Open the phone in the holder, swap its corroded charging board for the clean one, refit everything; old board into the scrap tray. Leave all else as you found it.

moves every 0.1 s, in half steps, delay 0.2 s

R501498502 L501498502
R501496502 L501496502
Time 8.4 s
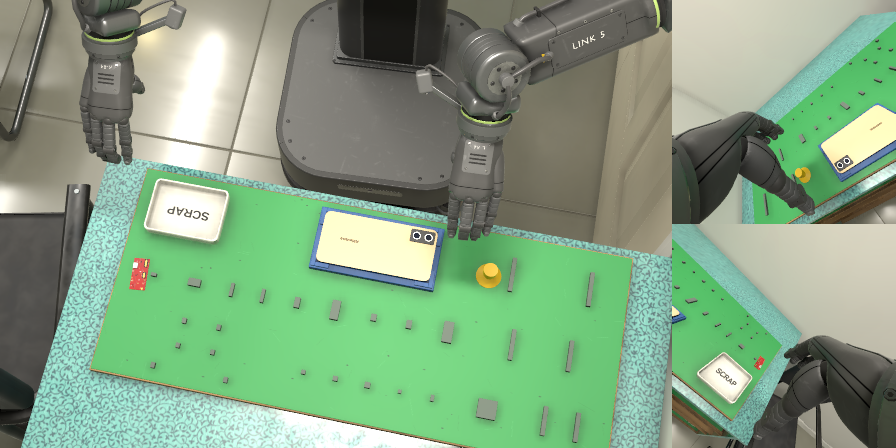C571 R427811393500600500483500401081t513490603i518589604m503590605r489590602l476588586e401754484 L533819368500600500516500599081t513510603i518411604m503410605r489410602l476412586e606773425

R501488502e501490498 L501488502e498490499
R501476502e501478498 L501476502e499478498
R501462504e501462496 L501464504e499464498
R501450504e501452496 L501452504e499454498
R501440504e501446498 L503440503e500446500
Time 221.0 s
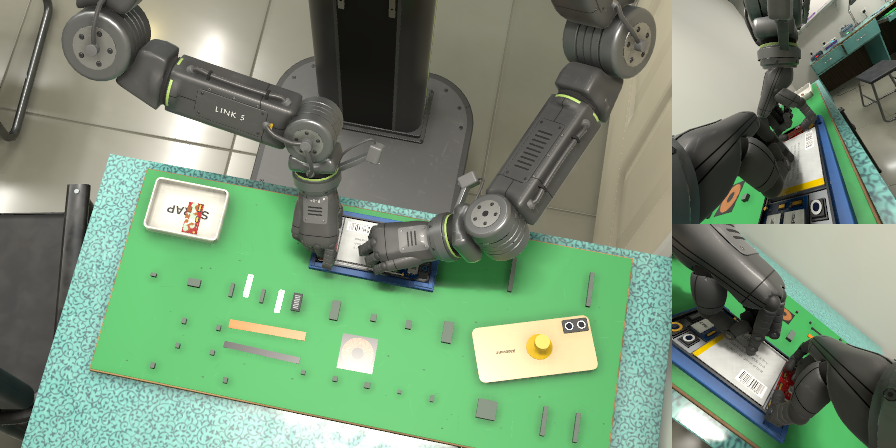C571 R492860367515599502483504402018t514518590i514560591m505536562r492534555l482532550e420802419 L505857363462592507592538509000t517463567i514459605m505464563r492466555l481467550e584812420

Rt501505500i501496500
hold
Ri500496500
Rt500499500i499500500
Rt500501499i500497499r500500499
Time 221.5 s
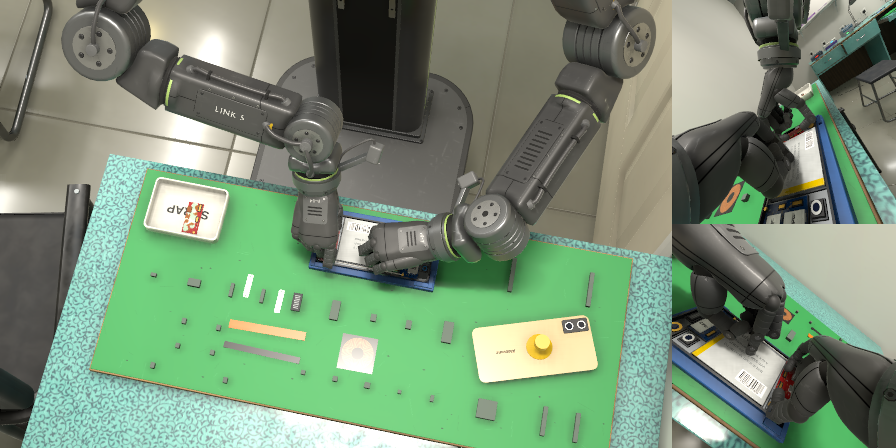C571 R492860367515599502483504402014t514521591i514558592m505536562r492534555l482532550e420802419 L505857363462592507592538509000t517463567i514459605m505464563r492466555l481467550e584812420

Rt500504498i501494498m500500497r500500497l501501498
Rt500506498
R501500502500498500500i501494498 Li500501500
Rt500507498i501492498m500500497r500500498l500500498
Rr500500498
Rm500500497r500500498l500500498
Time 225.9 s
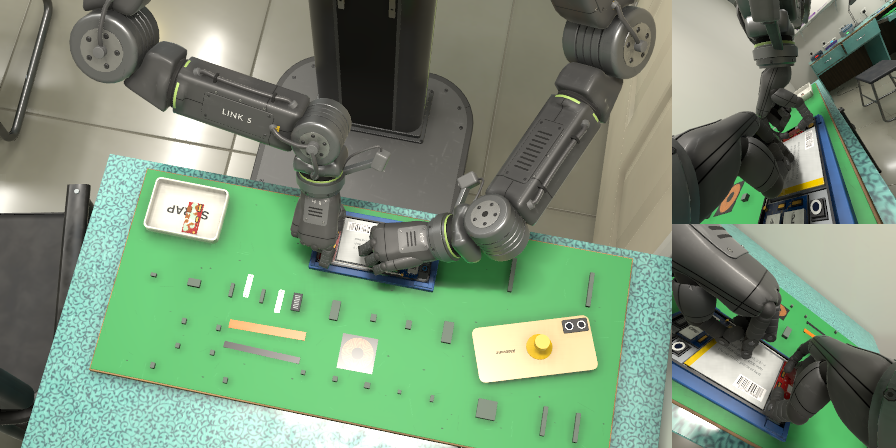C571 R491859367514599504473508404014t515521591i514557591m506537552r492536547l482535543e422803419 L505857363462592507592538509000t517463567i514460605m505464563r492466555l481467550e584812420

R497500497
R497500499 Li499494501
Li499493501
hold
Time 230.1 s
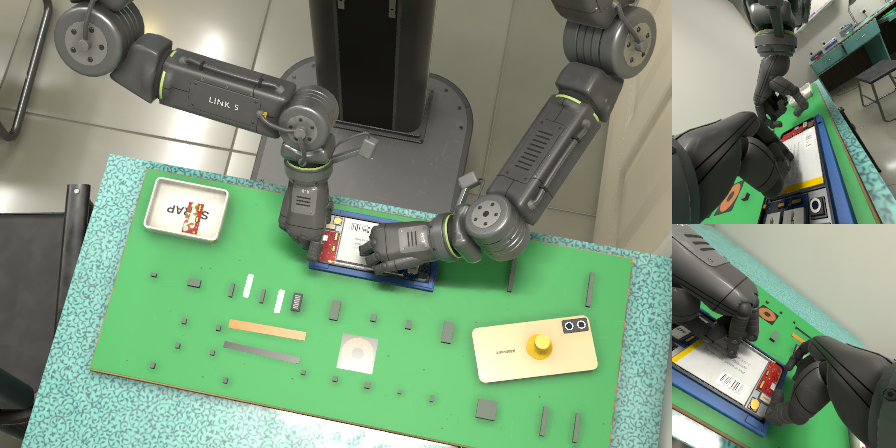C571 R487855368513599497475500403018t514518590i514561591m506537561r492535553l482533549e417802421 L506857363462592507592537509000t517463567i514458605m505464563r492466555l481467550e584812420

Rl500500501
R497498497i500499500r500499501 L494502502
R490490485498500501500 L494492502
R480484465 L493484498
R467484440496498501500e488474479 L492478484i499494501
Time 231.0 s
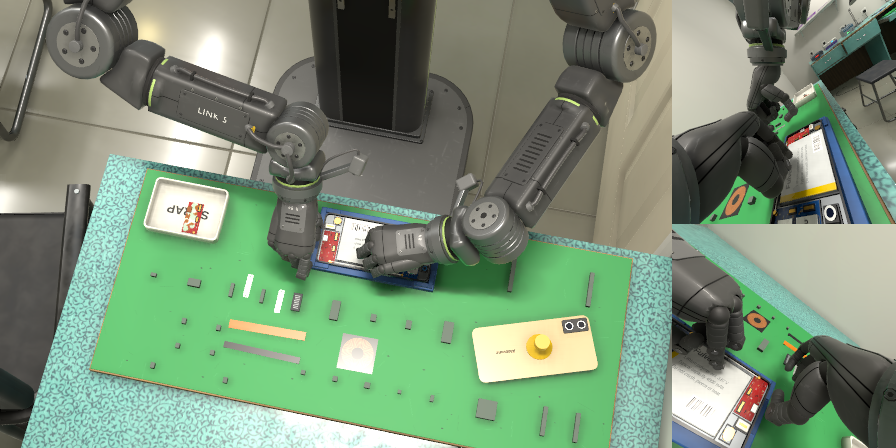C571 R483853359512599496476499403017t514519590i514560591m505537562r492534555l482533550e416799418 L504854361462592507592537509000t517463567i514454606m505464563r492466555l481467550e583812418

R475516456 L497522493
R487522477 L498514501
R495522491
R497518497
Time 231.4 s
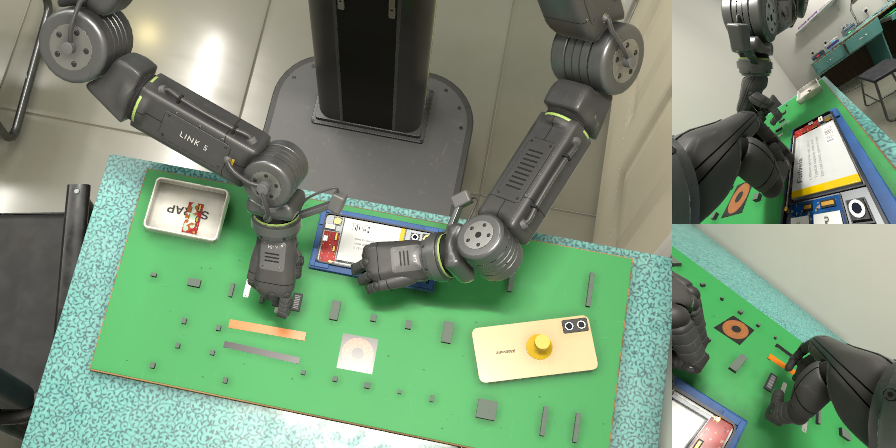C571 R476855346512599494477497403017t514519590i514560591m505537562r492534555l482533550e416796415 L503857357462592507592538509000t517463567i515460605m505464563r492466555l481467550e579812415

hold
hold
hold
hold
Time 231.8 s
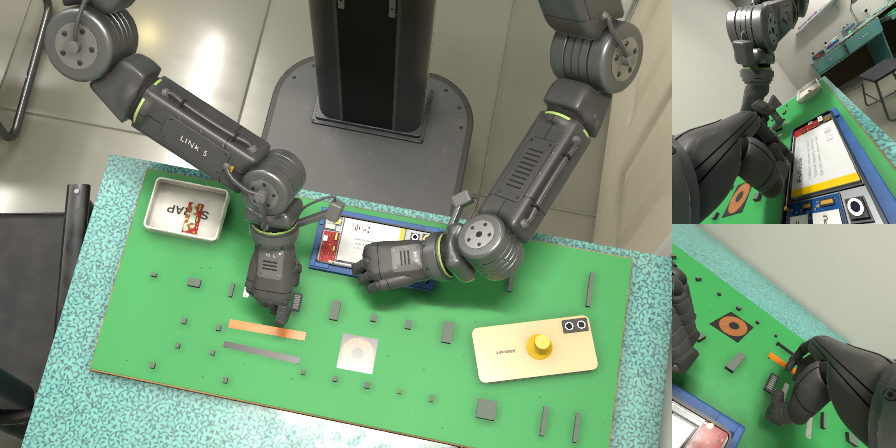C571 R476857346512599494477497403017t514519590i514560591m505537562r492534555l482533550e417797416 L503857357461592507592538509000t517463567i515460605m505464563r492466555l481467550e579812414

L501514502i499499500
L501516502
L501518504
Li499498501
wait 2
L499518503
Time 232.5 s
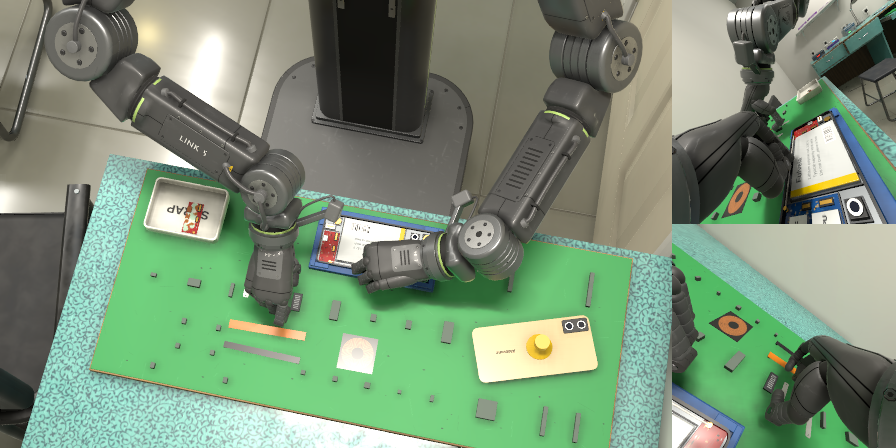C571 R476857346512599494476497403017t514519590i514560591m505537562r492534555l482533550e417797416 L503857357461592506592538508000t517463567i514459605m505464563r492466555l481467550e579813415

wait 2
L499506503
L495494504i499500500
L475490507
L451488512500500500500i500501499
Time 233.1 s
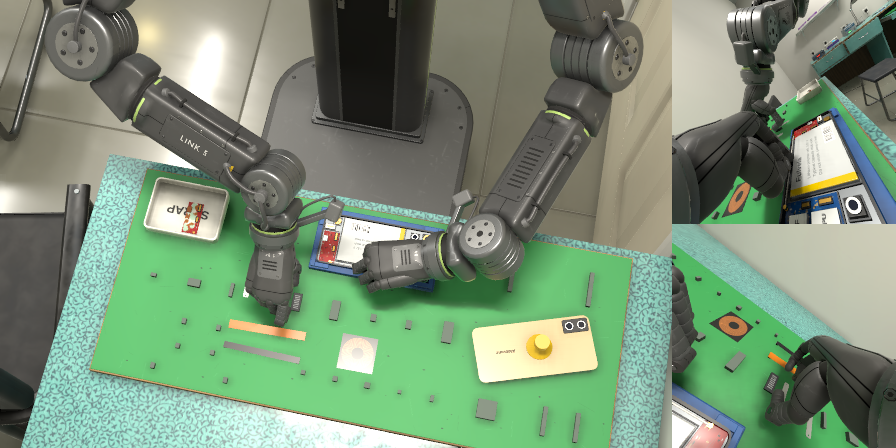C571 R476857345512599494477497403017t514519590i514560591m505537562r492534555l482533550e417797416 L503857357462592507592538509000t517463567i514459605m505464563r492466555l481467550e579813415

L434490518
L434496518
R500498504 L452508514i500502500
L475518507
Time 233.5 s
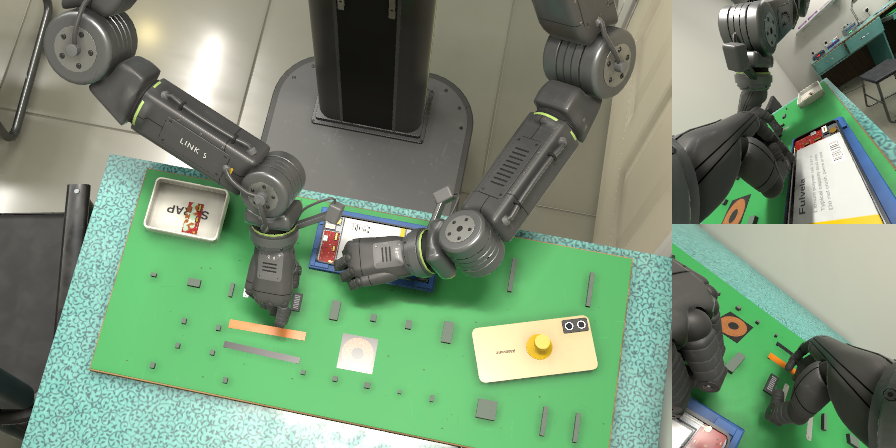C571 R476857345512599494476497403017t514519590i514560591m505537562r492534555l482533550e416797416 L494856359462592507592538509000t517463567i515460604m505464563r492466555l481467550e575814414

L493518503
Li500499500
Li500498501
L499512503501500497500
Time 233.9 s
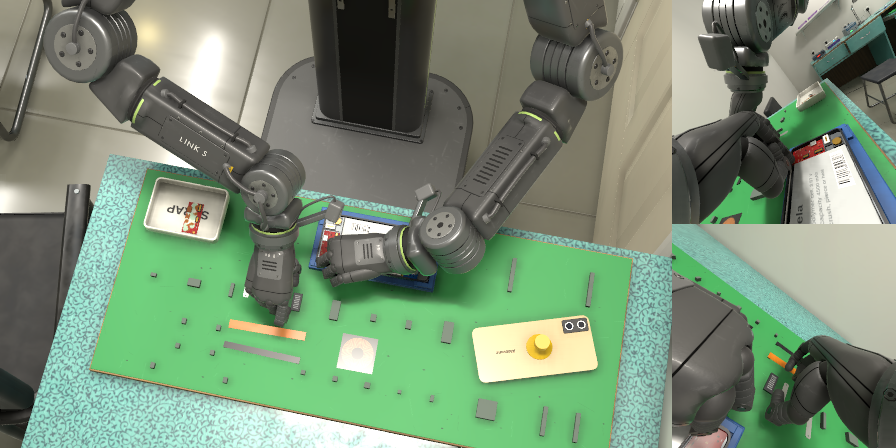C571 R476857346512599494476497403017t514519590i514560591m505537562r492534555l482533550e417797416 L491857359461592506592538509000t517463567i515461604m505464563r492466555l481467550e573815414

Li500498501
hold
Li499498501
L499504503
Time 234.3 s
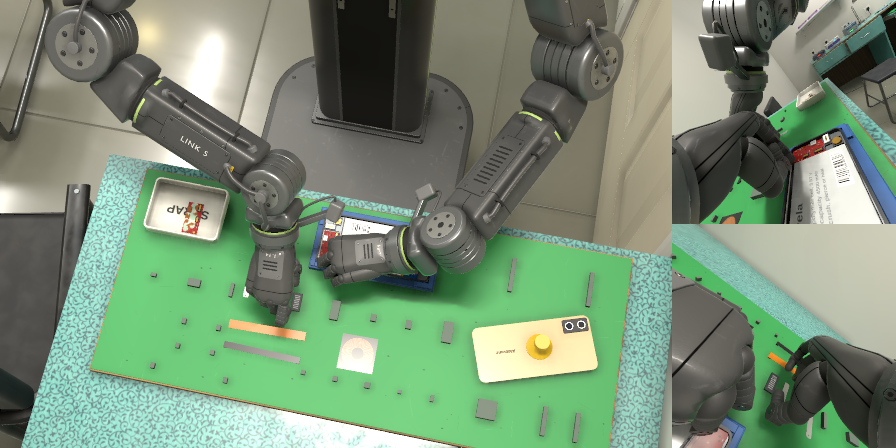C571 R476857346512599494476497403017t514519590i514560591m505537562r492534555l482533550e417797416 L491857359462592506592538509000t517463567i515461604m505464563r492466555l481467550e573815414

L499490503i499497501
L506478504
L519470506
R503502501 L541472512i500501500
R509512501501498502500 L561482516
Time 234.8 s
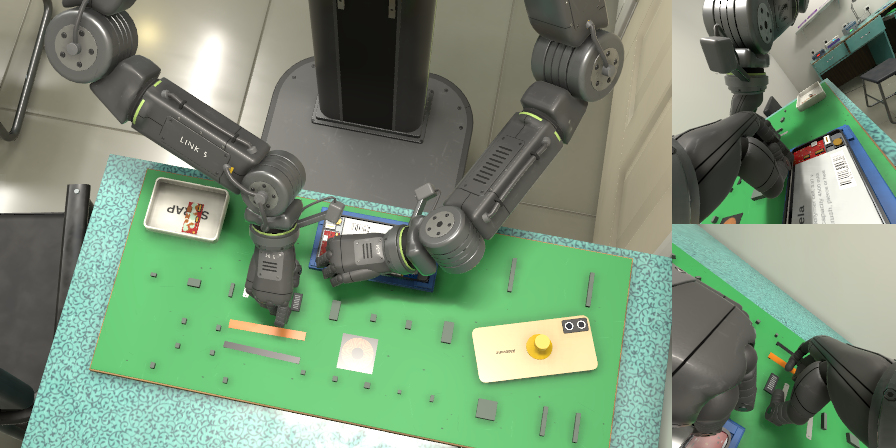C571 R476858345512599494476497403017t514519590i514560591m505537562r492534555l482533550e417797416 L491855359462592507592537509000t517463567i514458605m505464563r492466555l481467550e575814414

R511520500 L570492516
R509520501 L568498515
R503516501 L554500512
L540500509
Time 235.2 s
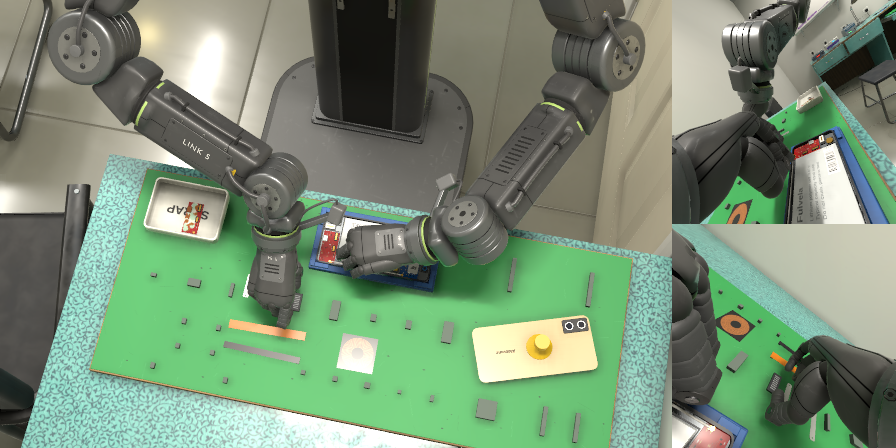C571 R477860345511599495477497403017t514519590i514560591m505537562r492534555l482533550e419798415 L501852361462592507592537509000t517463567i514459605m505464563r492466555l481467550e583812418

L524500508
R499500503
hold
L501500502
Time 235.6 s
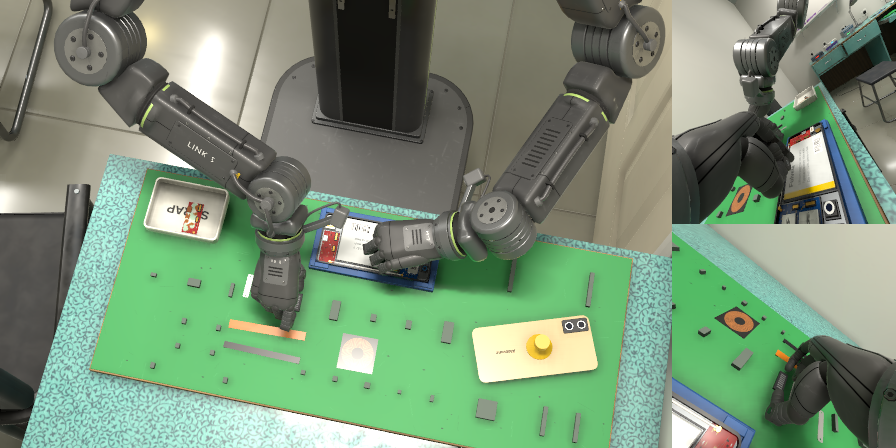C571 R477861345511599495477497403017t514519590i514560591m505537562r492534555l482533550e419798416 L508852362462592507592537509000t517463567i514459605m505464563r492466555l481467550e587810420

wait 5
R500498504
hold
hold
hold
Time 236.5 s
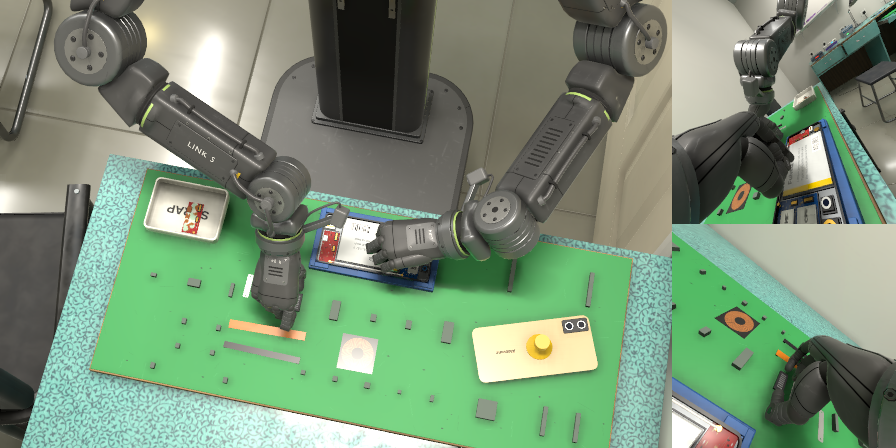C571 R478861345511599495477497403017t514519590i514560591m505537562r492534555l482533550e419799415 L508852362462592507592537509000t517463567i514459605m505464563r492466555l481467550e587810420

Rt500502500i500497500
Rt500504500i501495500
Rt500504500
Rt500504500i501495500
Rt500500501i500499500
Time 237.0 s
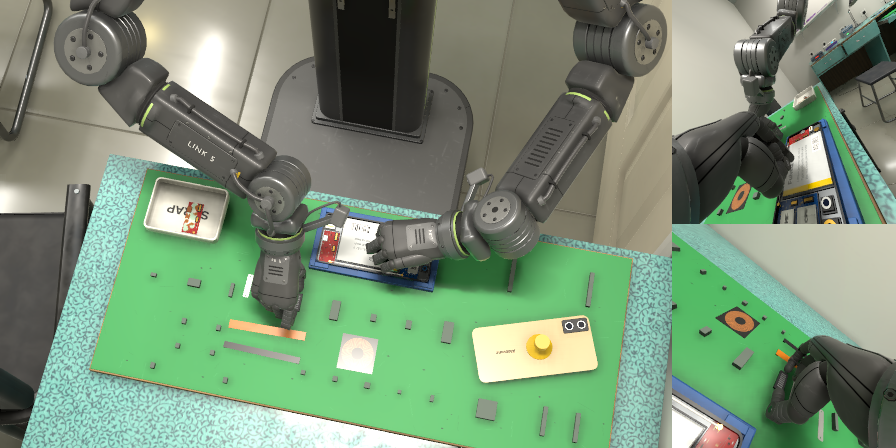C571 R478861345511599495477497403013t514521590i515556592m506537562r492534555l482533550e419799416 L508852362462592507592537509000t517463567i514459605m505464563r492466555l481467550e587810420

Rt500501500i500497499
Rt500504498i501495497m500500497r500500498l500500498
Rt500506497i501494497
Rr500500497l501500498
Rt500507497i501492497m500500497l501500498
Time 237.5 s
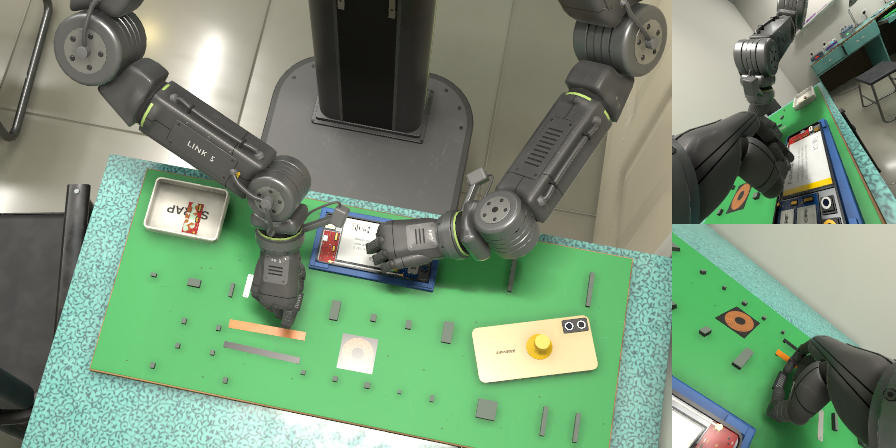C571 R478861345511599495477497403012t514521591i515555592m506537561r492534555l482533550e419799416 L508852362462592507592537509000t517463567i514459605m505464563r492466555l481467550e587810420

Rr500500498
Rm500500497r500500498l500500498
hold
Rm500500498r500500498l500500498
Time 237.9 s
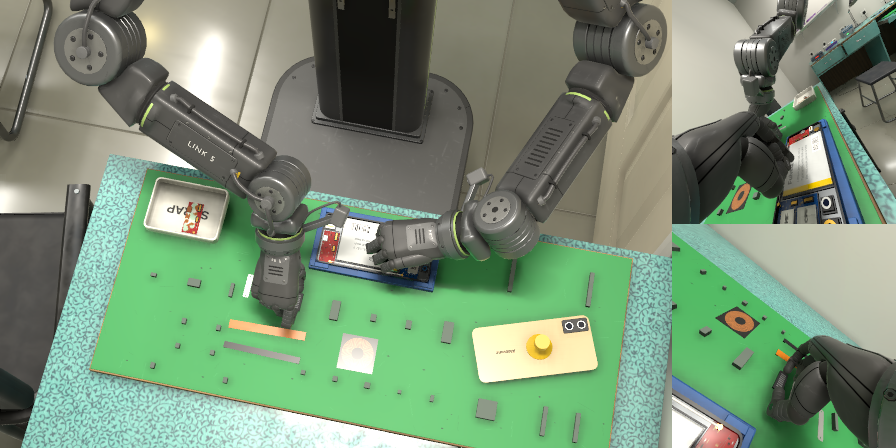C571 R478861345511599495477497403012t514522591i514556592m506537556r492534551l482533546e419799416 L508852362462592507592537509000t517463567i514459605m505464563r492466555l481467550e587810420

hold
R499494503m500500498r500500498l500501498
R499486503
R503474507
R508462516m500501499r500501499l500501499
R518462538e487492500
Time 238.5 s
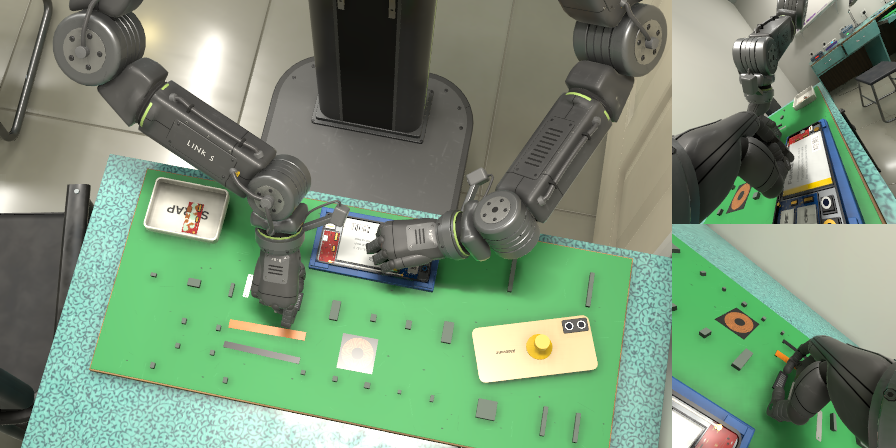C571 R478859345511599495477497403012t514522591i514556592m506537554r492533548l482534544e419798415 L508852362462592507592537509000t517463567i514459605m505464563r492466555l481467550e587810420

R532474563500498500500
R543488580
R543498582r499501499
R536506568
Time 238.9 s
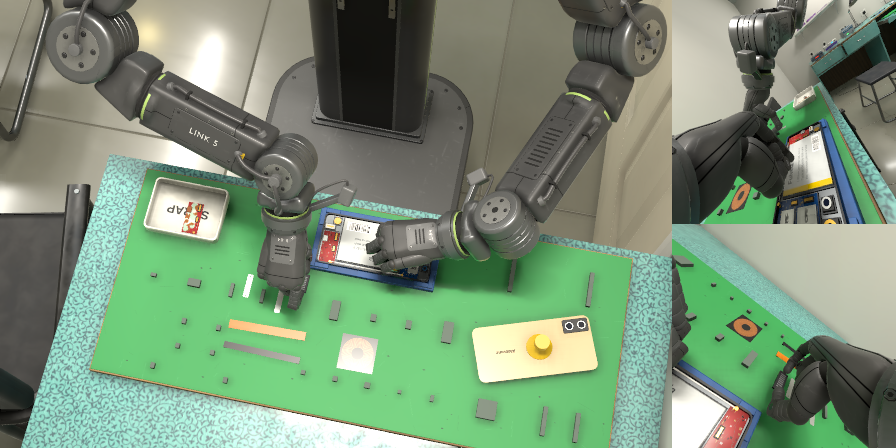C571 R481855352511599495478497403013t514522591i514556592m506538553r492534548l482535543e417798416 L508852362462592507592537509000t517463567i514459605m505464563r492466555l481467550e587810420

R524518547
R514520527
R506516515
R502506506
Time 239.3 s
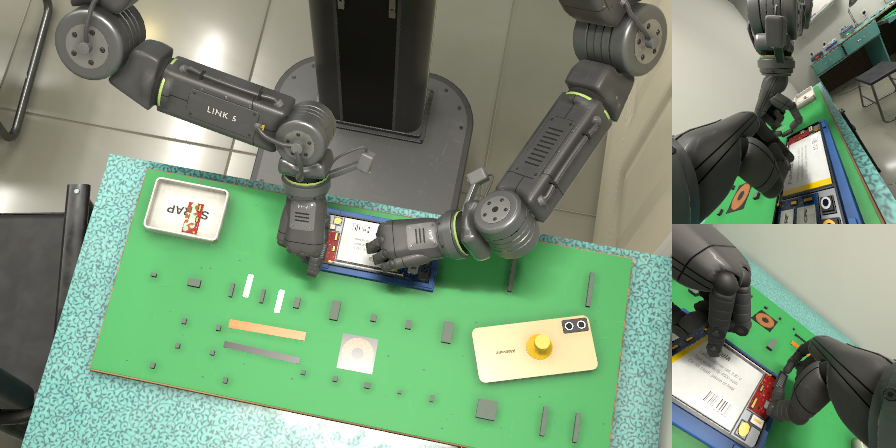C571 R487857363511599495478497402013t514522591i514556592m506538553r491535547l482535543e419802420 L508852363462592507592537509000t517463567i514459605m505464563r492466555l481467550e587810420

hold
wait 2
R497502503
R497504503
R498506505e499498496
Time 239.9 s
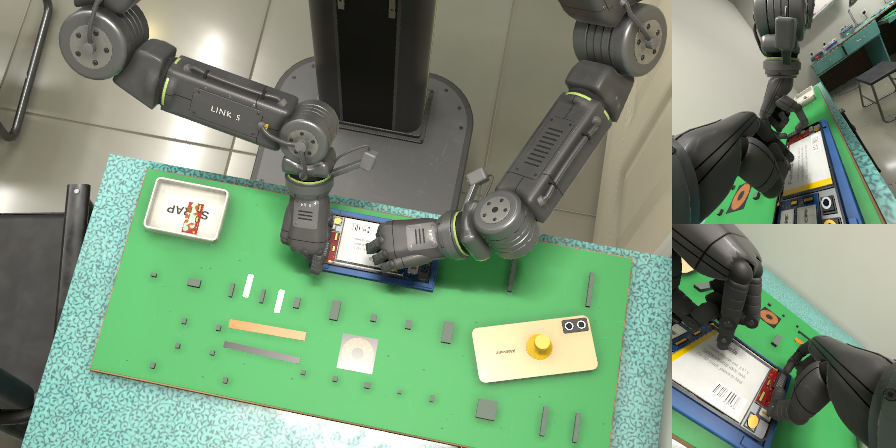C571 R488858363511599495478498402013t514522591i514556592m506538553r491535547l482535543e419803420 L508852362462592507592537509000t517463567i514459605m505464563r492466555l481467550e587810420

R500506504
R499504503
hold
hold
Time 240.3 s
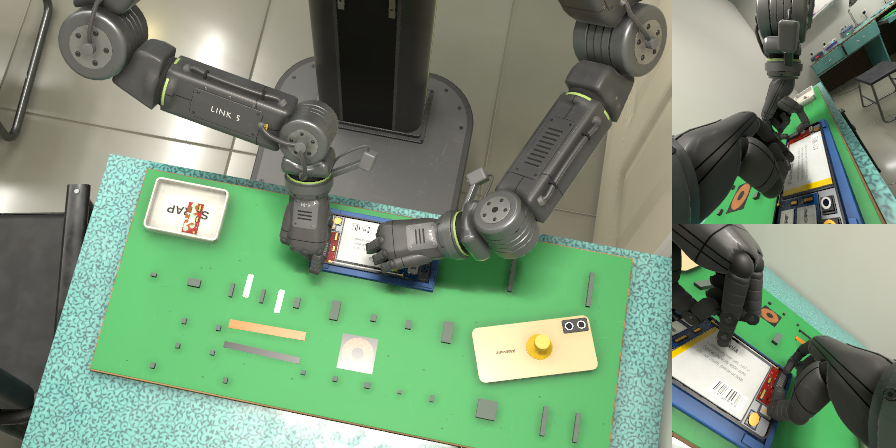C571 R487859364511599495478498402013t514522591i514556592m506538553r491535547l482535543e419803420 L508852363462592507592537509000t517463567i514459605m505464563r492466555l481467550e587810420

hold
Rt500504499i501496499
Rt500500499i500499500
Rt500499500i500501500
Rt500498500i500502500
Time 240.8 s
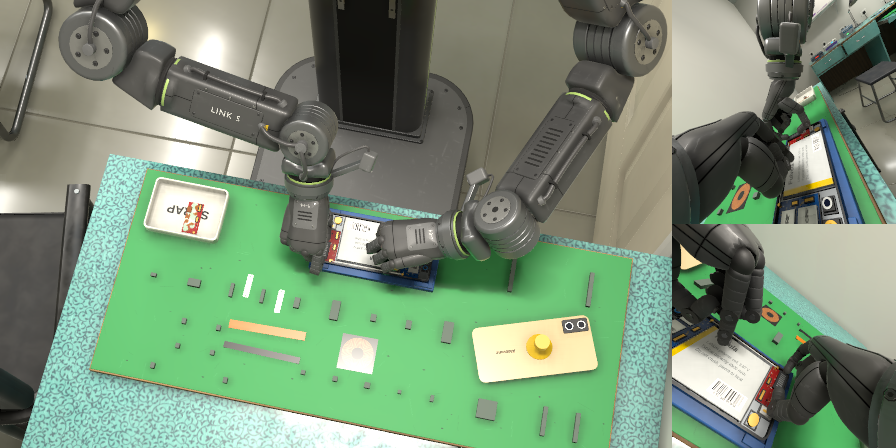C571 R487859363511599495478498402013t514522591i515556592m506538553r491535547l482535543e419803420 L508852362462592507592537509000t517463567i514459605m505464563r492466555l481467550e587810420

Rt500498500i500503500
Rt500499500m500499503r500500502l500500501
Rm500499505r500499503
Rr500500503
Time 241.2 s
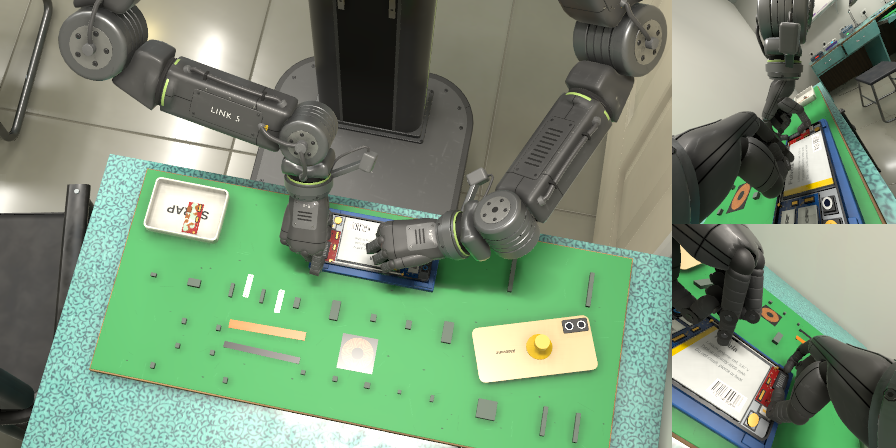C571 R487859363511599495478498402016t514520591i515558592m506538553r491535547l482535543e419803420 L508852362462592507592537509000t517463567i514459605m505464563r492466555l481467550e587811420

Rr500500502l500500501
Rr500500502
Rl500500501
Rl500500501
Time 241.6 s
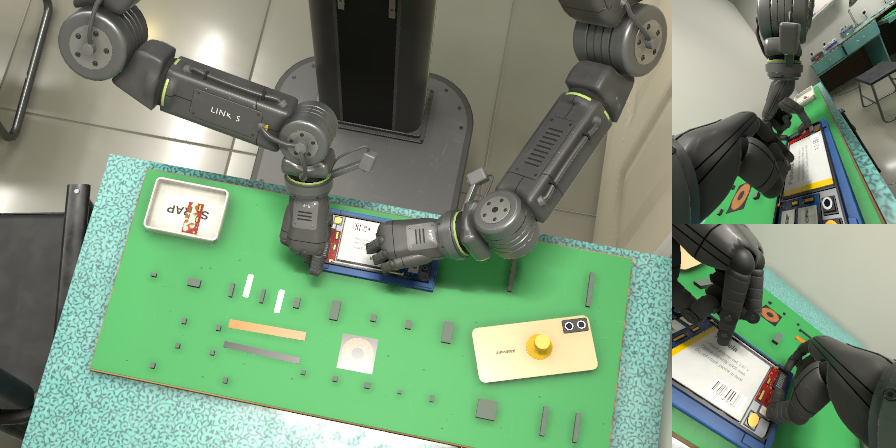C571 R487859363511599495478498402015t514520591i515558592m506537558r491534551l481535545e419803420 L508852362462592507592537509000t517463567i514459605m505464563r492466555l481467550e587811420

R499498503t500503500i500497500m500500504r500499504l501498505
R499490503t500505500i500495500r500499504l501498505
R498480501i500495500
R491468493t500502500i500499500
R478462481t500501499i501497499 L494498502
R456470457499502498500t500503498i501495497m500500498r500501498l500500498 L474500503
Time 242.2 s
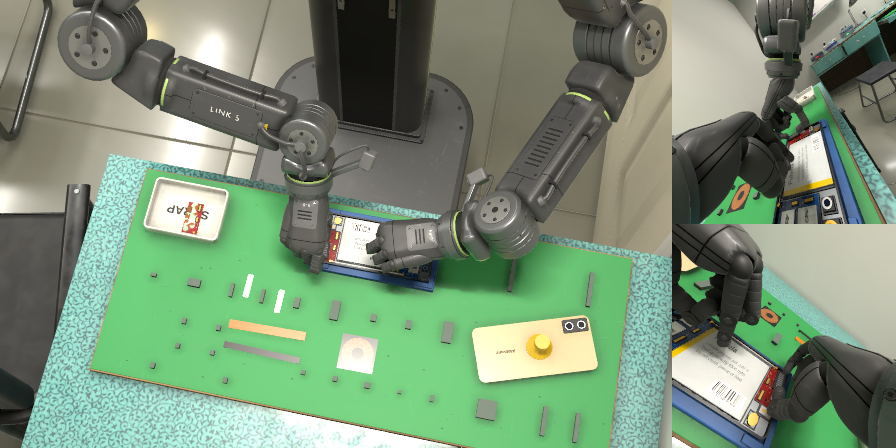C571 R487857363512599495478497402009t514524591i515554592m506537562r491533555l482533550e418802420 L508852362462592507592537509000t517463567i514459605m505464563r492466555l481467550e587811420

R435484435t500502500i500499500m500500501r500500501l500500501e469468486 L448502503
R419494419t500501500i500499500m500500501r500500501l501500500e468464484 L420502504
R412498413502502499500t500500501i499502501r500500501l500500501 L406504505
R411498411 L417512506
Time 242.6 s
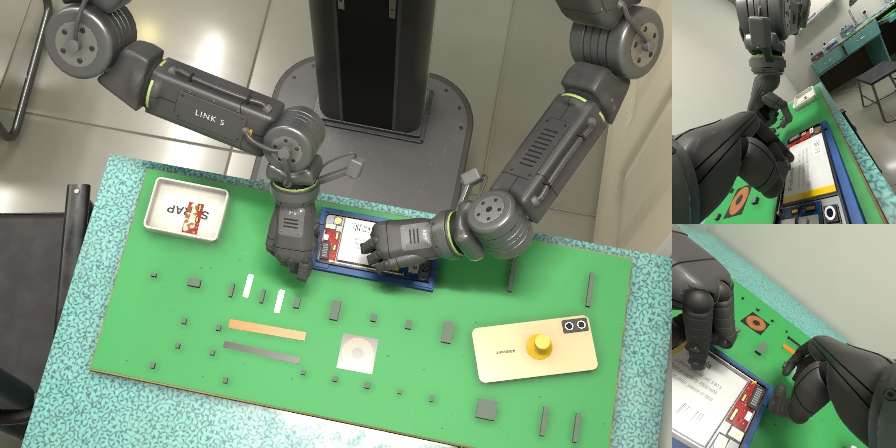C571 R480853355512599495477498403005t514526590i515551591m506537561r492534555l482533550e413797418 L503853363462592507592537509000t517463567i514459605m505464563r492466555l481467550e583812418

R414498413500502500500 L437522504
R420498417497502499500 L465526504
R427500425e499474479 L484526504
R447514445 L497518503
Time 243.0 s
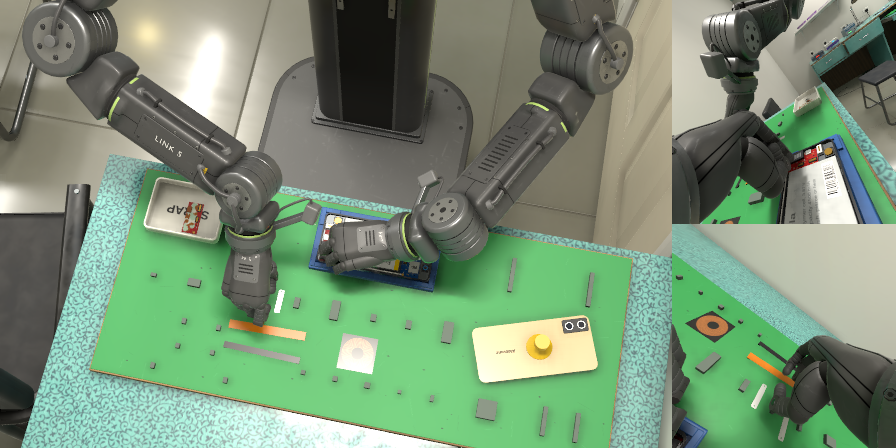C571 R465853340512599496477499403006t514526590i515553591m506537562r492534555l482533550e410792415 L490855363462592507593537509000t517463567i514459605m505464563r492466555l481467550e574815416

R466530466500502500500
R484538485 L500514504500500500500
R492536495 L499514503
R497522499
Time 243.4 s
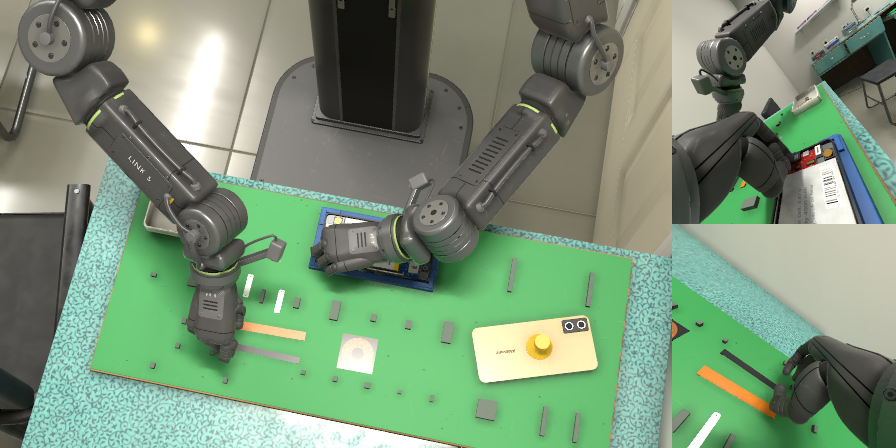C571 R457856331513599495476498403006t514526591i515553591m506537562r492534555l482533550e412791413 L489857363462592506592538509000t517463567i514459605m505464563r492466555l481467550e573815416

hold
hold
hold
hold
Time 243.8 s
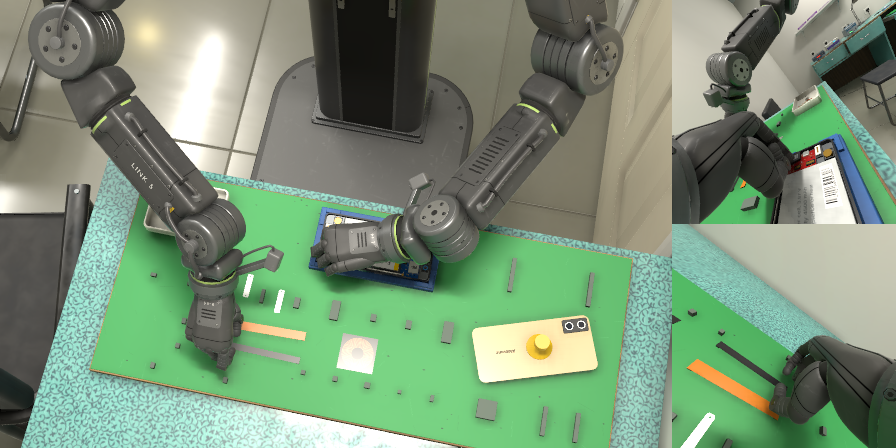C571 R456860331513599495475499403006t514526591i515553591m506537562r492534555l482533550e413792413 L489857363461592506592538509000t517463567i514460605m505464563r492466555l481467550e573815416

hold
R500500500
R499500498
hold
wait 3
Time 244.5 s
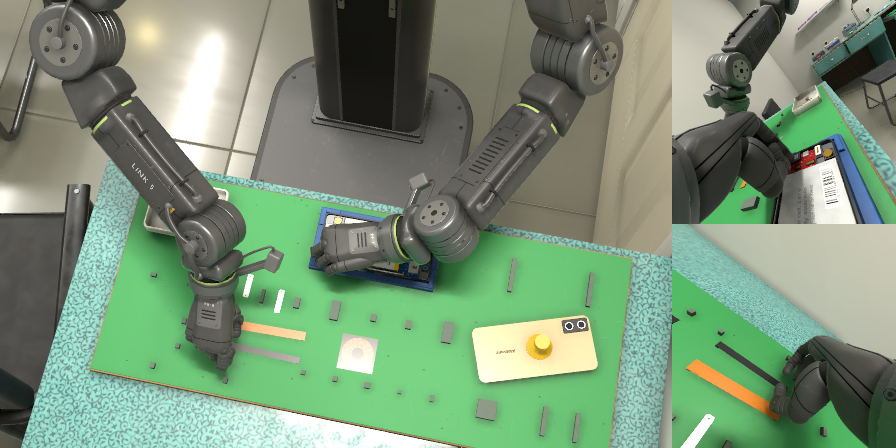C571 R456860330513599495475498403006t514526591i515553591m506537562r492534555l482533550e414792413 L489857363461592506592538509000t517463567i514460605m505464563r492466555l481467550e573815416

L499516503
hold
L499518503
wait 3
L501520504
L501520502
L501522502
